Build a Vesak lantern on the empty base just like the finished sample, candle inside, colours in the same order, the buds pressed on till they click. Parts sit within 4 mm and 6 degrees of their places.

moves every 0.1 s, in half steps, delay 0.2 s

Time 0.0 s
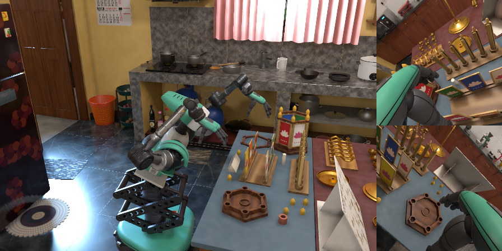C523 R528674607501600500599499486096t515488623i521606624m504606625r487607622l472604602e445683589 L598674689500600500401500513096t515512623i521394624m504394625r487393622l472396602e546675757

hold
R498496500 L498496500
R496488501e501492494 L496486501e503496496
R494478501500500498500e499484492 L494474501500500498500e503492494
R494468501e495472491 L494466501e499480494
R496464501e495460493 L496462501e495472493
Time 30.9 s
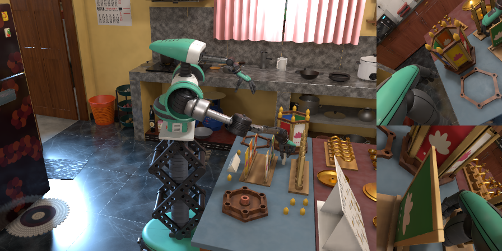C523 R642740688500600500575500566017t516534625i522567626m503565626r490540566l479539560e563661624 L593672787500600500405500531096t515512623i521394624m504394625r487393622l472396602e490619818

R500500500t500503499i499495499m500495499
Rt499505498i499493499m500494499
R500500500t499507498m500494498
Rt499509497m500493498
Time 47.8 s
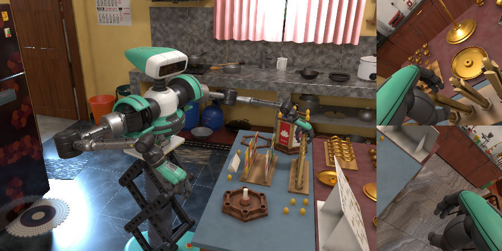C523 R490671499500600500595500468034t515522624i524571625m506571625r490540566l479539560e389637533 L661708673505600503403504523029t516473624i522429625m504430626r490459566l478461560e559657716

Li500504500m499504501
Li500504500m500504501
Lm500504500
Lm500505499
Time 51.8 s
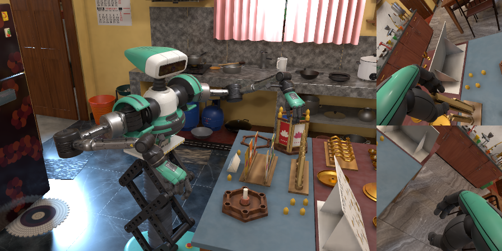C523 R490671499500600500595500468034t515522624i524571625m506571625r490540566l479539560e389637533 L624660627505600497473504596017t516470625i521435625m504439627r490459566l478461560e566649705

L433530419498536500500e508518461
L433532417500536502500
L435532418500536500500
L435532420500536500500
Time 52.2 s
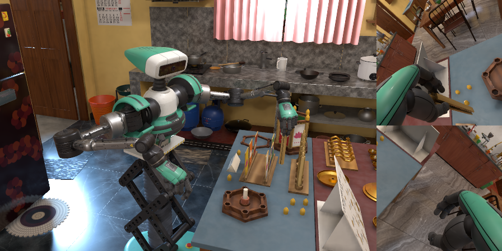C523 R490671499500600500595500468034t515522624i524571625m506571625r490540566l479539560e389637533 L610667609504600496500504600017t516470625i521435625m504439627r490459566l478461560e567653697

L435530420498536500500
L435530420498538500500
L435530420500538500500
L437534422500536500500
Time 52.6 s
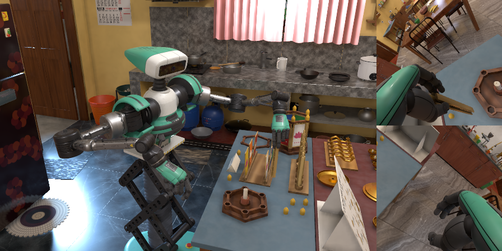C523 R490671499500600500595500468034t515522624i524571625m506571625r490540566l479539560e389637533 L597674591503600495527504596017t516470625i521435625m504439627r490459566l478461560e568657684

L442540429498532500500
L461552452498526500500
L481560477500520500500e491516478
L495554495500512500500e495512493
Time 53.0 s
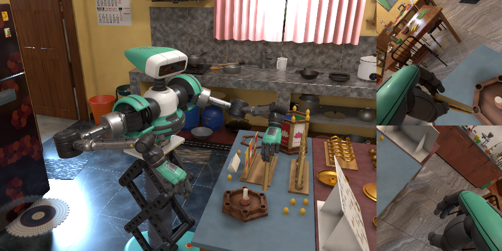C523 R490671499500600500595500468034t515522624i524571625m506571625r490540566l479539560e389637533 L586683576502600494549504587017t516470625i521435625m504439627r490459566l478461560e566660670

L498542500498508500500
L500528500
L500520500
L500514500
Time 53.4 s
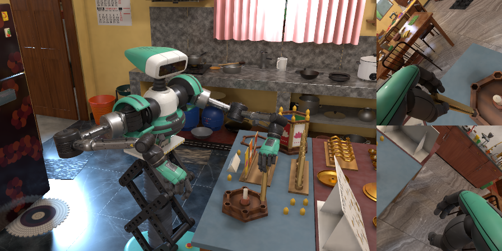C523 R490671499500600500595500468034t515522624i524571625m506571625r490540566l479539560e389637533 L585693575501600494555505583017t516470625i521435625m504439627r490459566l478461560e565663669

L500514500
L500514500
L500512502
L500506502
